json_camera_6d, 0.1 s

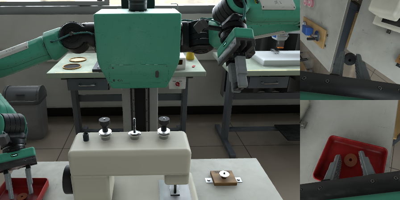R -371 267 800, 29 91 -29, -91 17 -39, 40. L 209 -36 652, 1 95 -32, -14 32 94, 23. Base. Camera 576, 0 -92 -39
{"right": {"position": [-0.371, 0.267, 0.800], "rotation": [0.308, -0.372, -0.876, -0.905, 0.168, -0.390], "gripper": 0.040}, "left": {"position": [0.209, -0.036, 0.652], "rotation": [-0.989, -0.038, -0.140, -0.145, 0.322, 0.936], "gripper": 0.023}, "base": [0.000, 0.000, 0.000]}

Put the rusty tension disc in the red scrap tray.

{"right": {"position": [-0.371, 0.262, 0.798], "rotation": [0.308, -0.372, -0.876, -0.906, 0.168, -0.390], "gripper": 0.040}, "left": {"position": [0.209, -0.036, 0.652], "rotation": [-0.989, -0.039, -0.141, -0.146, 0.322, 0.936], "gripper": 0.012}, "base": [0.000, 0.000, 0.000]}
